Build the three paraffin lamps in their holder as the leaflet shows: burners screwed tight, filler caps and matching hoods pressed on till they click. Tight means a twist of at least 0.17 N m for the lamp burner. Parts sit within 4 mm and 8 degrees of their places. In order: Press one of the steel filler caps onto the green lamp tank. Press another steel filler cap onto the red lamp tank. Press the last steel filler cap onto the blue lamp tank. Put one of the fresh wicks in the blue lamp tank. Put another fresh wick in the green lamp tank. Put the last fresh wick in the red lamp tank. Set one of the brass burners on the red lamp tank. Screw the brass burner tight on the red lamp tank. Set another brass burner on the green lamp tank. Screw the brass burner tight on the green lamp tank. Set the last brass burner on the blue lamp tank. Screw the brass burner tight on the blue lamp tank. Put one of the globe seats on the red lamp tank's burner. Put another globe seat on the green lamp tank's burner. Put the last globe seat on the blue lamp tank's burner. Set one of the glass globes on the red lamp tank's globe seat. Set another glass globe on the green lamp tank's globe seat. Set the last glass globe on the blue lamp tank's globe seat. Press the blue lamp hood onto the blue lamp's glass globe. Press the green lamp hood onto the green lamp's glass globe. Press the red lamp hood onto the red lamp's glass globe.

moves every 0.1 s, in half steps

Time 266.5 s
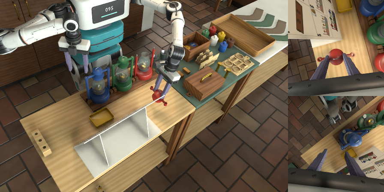C549 R437704460500600500599500489066e367662451 L540733458481597488450501586051e555660539

L476434588503552501500
L474442593503562501500
L473448597503570501500
L473450599503574501500
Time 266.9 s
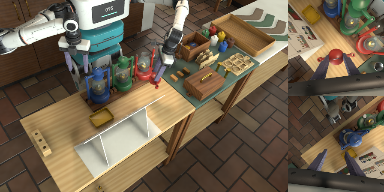C549 R437704460500600500599500489066e367662451 L534721479478598498496501600051e563652552

L473450599503576501500
L473450599503576501500
L475448599503574501500
L475448599503570501500
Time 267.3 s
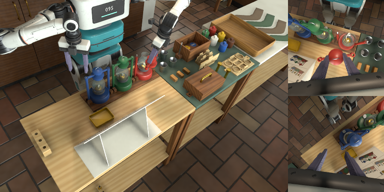C549 R437704460500600500599500489066e367662451 L528709501481598510550501587051e568647562

L475450597503562501500
L477452592503552501500e507476542
L479458585503542501500
L483478564503524501500
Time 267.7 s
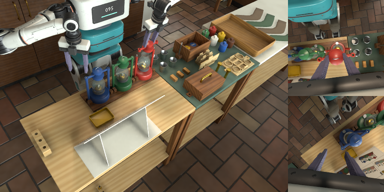C549 R437704460500600500599500489066e367662451 L523700520486598516577500564051e570642572

L487500544503510501500
L493518523
L498526507
L500518500
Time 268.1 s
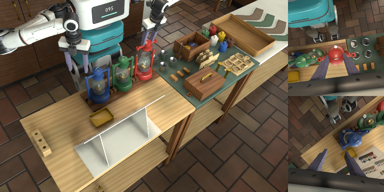C549 R437704460500600500599500489066e367662451 L522704524486597518579500562051e572644575

L500506500
hold
hold
L499514498
L499530496
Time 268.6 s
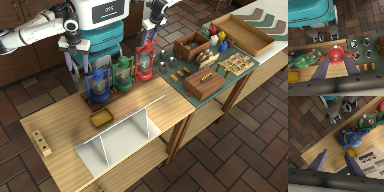C549 R437704460500600500599500489066e367662451 L522705524486597518579500562051e572645575

L499536498
L498532501
L500524500
L500518500
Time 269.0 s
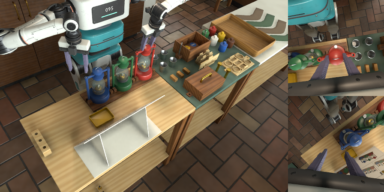C549 R437704460500600500599500489066e367662451 L522712524486597518579500562051e573648575

hold
L500502500
hold
hold
L500508500
